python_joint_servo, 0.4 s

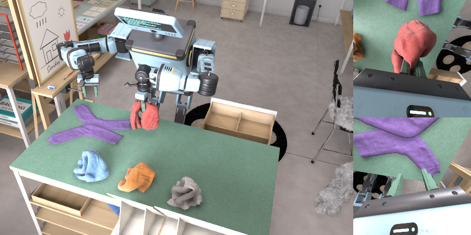R joints 105 63 -67 125 92 -103 36, 411 -293 951, -1 0 -100, 42 -91 0, 49. L joints 126 23 -86 104 98 -95 -9, 459 56 985, 1 1 -100, -100 1 -1, 10. Torso joints 388. Base. Camera 1699 618 2019, -74 -23 -63, -33 94 4
right.servo_j([1.832, 1.106, -1.161, 2.178, 1.606, -1.803, 0.621])
right.gripper.move(0.049)
left.servo_j([2.198, 0.393, -1.507, 1.808, 1.707, -1.663, -0.159])
left.gripper.move(0.010)
torso.move(0.388)
base.move(0.000, 0.000, 0.000)

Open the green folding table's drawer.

left.gripper.move(0.005)
base.move(0.014, -0.002, 0.000)
